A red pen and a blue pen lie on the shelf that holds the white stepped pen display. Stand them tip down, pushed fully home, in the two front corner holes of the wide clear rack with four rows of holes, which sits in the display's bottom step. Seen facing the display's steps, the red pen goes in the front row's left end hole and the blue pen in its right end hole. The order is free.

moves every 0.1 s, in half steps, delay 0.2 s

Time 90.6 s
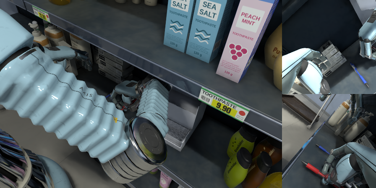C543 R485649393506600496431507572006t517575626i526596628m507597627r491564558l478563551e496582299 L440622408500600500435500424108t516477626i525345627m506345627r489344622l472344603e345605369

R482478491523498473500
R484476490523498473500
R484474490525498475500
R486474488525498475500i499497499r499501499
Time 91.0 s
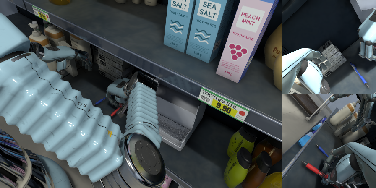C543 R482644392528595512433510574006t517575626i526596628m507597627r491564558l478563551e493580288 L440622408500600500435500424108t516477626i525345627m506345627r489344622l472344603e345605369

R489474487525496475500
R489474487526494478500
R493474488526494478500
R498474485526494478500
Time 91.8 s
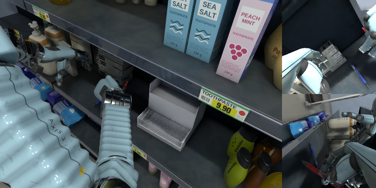C543 R480631388555567549430505572006t517575626i526596628m507597627r490564558l478563551e486574268 L440622408500600500435500424108t516477626i525345627m506345627r489344622l472344603e345605369

R521484481528488480500
R529488476527488482500
R533490475527488482500
R537492474527486484500
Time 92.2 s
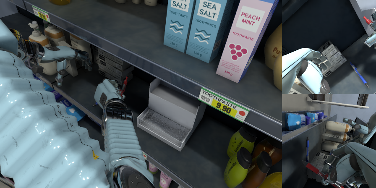C543 R484626384559546566425501566006t517575626i526596627m507597627r490564558l478563551e498559270 L440622408500600500435500424108t516477626i525345627m506345627r489344622l472344603e345605369

R544496474527484484500
R550504474527482484500
R553508472524484486500
R550512475522486487500
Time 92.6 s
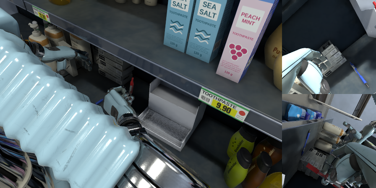C543 R493624379555523581418498557006t517575626i526596627m507597627r490564558l478563551e502555274 L440622408500600500435500424108t516477626i525345627m506345627r489344622l472344603e345605369

R544512480517488490500
R525508490510494494500
hold
hold
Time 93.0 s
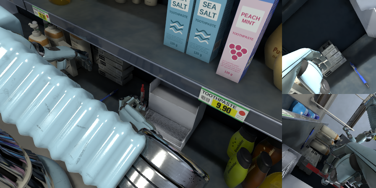C543 R503625373546506588412498547006t517575626i526596627m507597627r490564558l478563551e503559277 L440622408500600500435500424108t516477626i525345627m506345627r489344622l472344603e345605369

hold
R502508500
R502516500500500498500
R500520502
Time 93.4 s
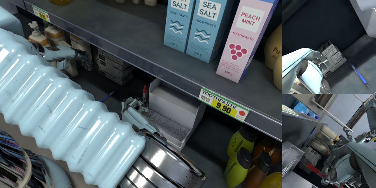C543 R503626374547505588412498547006t517575626i526596627m507597627r490564558l478563551e502560277 L440622408500600500435500424108t516477626i525345627m506345627r489344622l472344603e345605369

R498520501
R500520500e499514512
R500520500
R500520500
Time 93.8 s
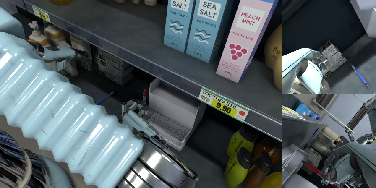C543 R503630374546504588412498547006t517575626i526596627m507597627r490564558l478563551e501564280 L440622408500600500435500424108t516477626i525345627m506345627r489344622l472344603e345605369

R500522500
R500520500
R500518500
R500516500
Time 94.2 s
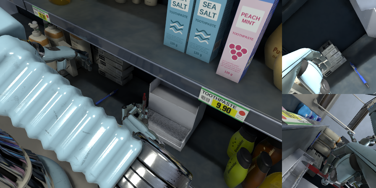C543 R503635374546504588412498547006t517575626i526596627m507597627r490564558l478563551e500568282 L440622408500600500435500424108t516477626i525345627m506345627r489344622l472344603e345605369

R500512500
R498508500
R500506500
hold
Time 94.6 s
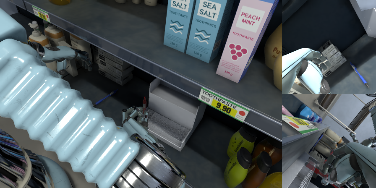C543 R503638374547504588412498547006t517575626i526596627m507597627r490564558l478563551e499570283 L440622408500600500435500424108t516477626i525345627m506345627r489344622l472344603e345605369

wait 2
Rt500502499i500498499m500498499
Rt501500500i500499500m500499500l500500501
Rt500498500i500502500m500502500l500500501
Rt500496501i500505500m500505500l501500500
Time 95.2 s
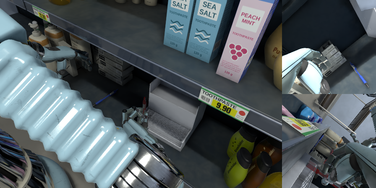C543 R503639374547504588412498547006t516574626i526596627m507597627r490564558l478563551e499570283 L440622408500600500435500424108t516477626i525345627m506345627r489344622l472344603e345605369

Rt500493501i501513500m500513500r500500502l501500502
Rt500495500i500512500m500511500r501496505l502497505
Rt499495501i500507500m500507500r500499508l501499504
Rt499501501r500500505l502497505
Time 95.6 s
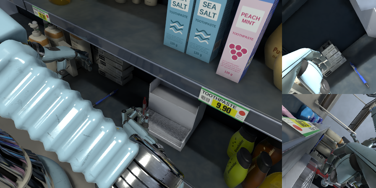C543 R503639374547505588412498547020t517569627i526605628m507605627r490564559l478562552e499571283 L440622408500600500435500424108t516477626i525345627m506345627r489344622l472344603e345605369

Rr500500504l502499504
Rr500502505l502499504
Rt501503499l501500502
Rt501501499r499501504l501500502
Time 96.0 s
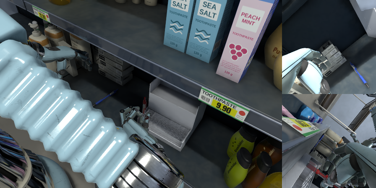C543 R503639374547504588412498547025t516568629i526609627m507609627r491562566l480559559e499571283 L440622408500600500435500424108t516477626i525345627m506345627r489344622l472344603e345605369

R496496493l500501502
R487494478r500500502
R475488467498502501500r500500502
R460480461495504505500
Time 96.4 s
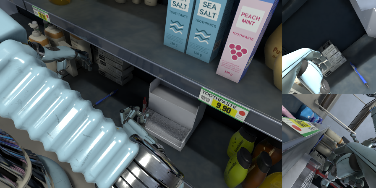C543 R502638373547505588412498547024t516569628i526609627m507609627r490563570l479560562e499569281 L440622408500600500435500424108t516477626i525345627m506345627r489344622l472344603e345605369

R452480477485508509500 L498500501
R449490512478512513500e506466477 L497500503
R450498535473512516500e506478491 L495500505
R450502541471512517500 L494498509
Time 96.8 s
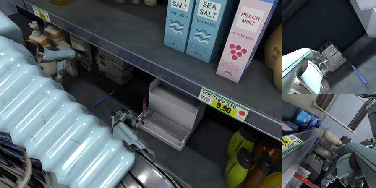C543 R494635367551514585414498552024t516569628i526609627m507609627r490563572l479560563e499562273 L440622408500600500435500424108t516477626i525345627m506345627r489344622l472344603e345605369

R450504541470512519500 L491498510
R454506544470510519500 L491500512
R458506545470510519500 L488500514
R460508545470510521500 L488500515
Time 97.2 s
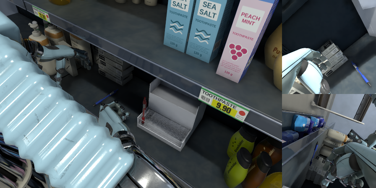C543 R483638376555540573420500560024t516569628i526609627m507609627r490563572l479560563e498562272 L438622410500600500435500424108t516477626i525345627m506345627r489344622l472344603e343604370

R461510548472508522500 L489500512
R465510547472508522500 L491498510
R472510546472508522500 L492498508
R474510547472506522500 L494500507
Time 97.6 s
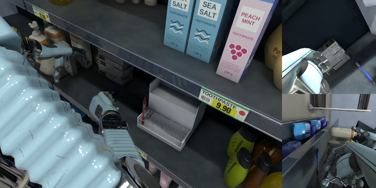C543 R474641386552563558425502566024t516569628i526609627m507609627r490563572l479560563e491573274 L436622413500600500435500424108t516477626i525345627m506345627r489344622l472344603e341604372

R478510546470506521500e481552551
R482510545470504521500e494542563
R486510546471504524500 L498500500
R490510547471504524500
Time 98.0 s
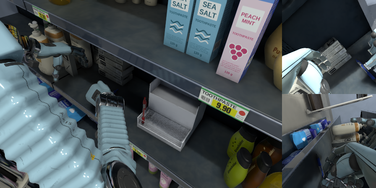C543 R468644395542582538428505569024t516569628i526609627m507609627r490563572l479560563e487585285 L435622414500600500435500424108t516477626i525345627m506345627r489344622l472344603e340603373

R493508546473502524500
R495506542473502524500
R500504541473500524500 L500500500
R504504540473500524500
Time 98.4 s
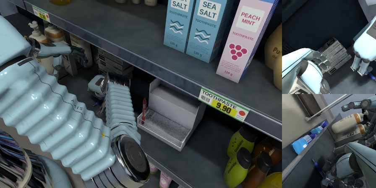C543 R466647405526595518428507569024t516569628i526609627m507609627r490563572l479560563e491588302 L435622414500600500435500424108t516477626i525345627m506345627r489344622l472344603e340603372

R505502536476500521500
R505500528481500518500
R504500517488500514500
R502498509
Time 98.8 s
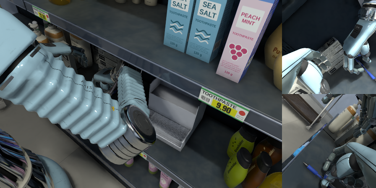C543 R465648412509600499427507567024t516569628i526609627m507609627r490563572l479560563e493586319 L435622414500600500435500424108t516477626i525345627m506345627r489344622l472344603e340603372

hold
hold
hold
R500518500
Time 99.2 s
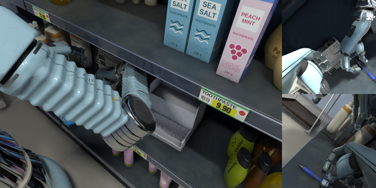C543 R466648414505600496426506567024t516569628i526609627m507609627r490563572l479560563e493586321 L435622414500600500435500424108t516477626i525345627m506345627r489344622l472344603e340603373

R500536500
R500534500
R500524498
R500514500
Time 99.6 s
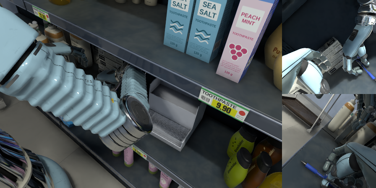C543 R466654414505600496426506567024t516569628i526609627m507609627r490563572l479560563e491588322 L435622414500600500435500424108t516477626i525345627m506345627r489344622l472344603e340603373

R500510498
Rt500505499i500495501m500495500
hold
hold
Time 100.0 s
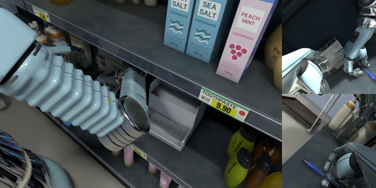C543 R465654414504600496426506567021t517570627i526607626m507608627r490563572l479560563e491588322 L435622414500600500435500424108t516477626i525345627m506345627r489344622l472344603e340603373

Ri500495501m500495500
Rt500506499i500495501m500495500
Rt500507499i499495501
Rt500505499i499495501m500495500
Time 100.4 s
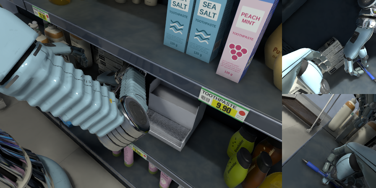C543 R465655414504600496426505567009t517576626i526601626m507601627r490563572l479560563e491589322 L435622414500600500435500424108t516477626i525345627m506345627r489344622l472344603e340603372

Rt500500499i499499501m500499500r500500499
Rt500502499i499498500m499498499r500500496l501500497
Rt500503499
R505504495r500500496l502500496
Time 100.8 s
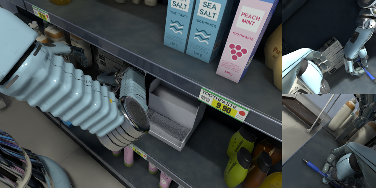C543 R465655414504600496426506567007t516577626i525600627m507600627r491563571l479561562e491589322 L435622414500600500435500424108t516477626i525345627m506345627r489344622l472344603e340603372

R505496495r500500496l501500496
R501484496r500500496
R495470495r500500496l500500497
R495472495r499500496l500500497
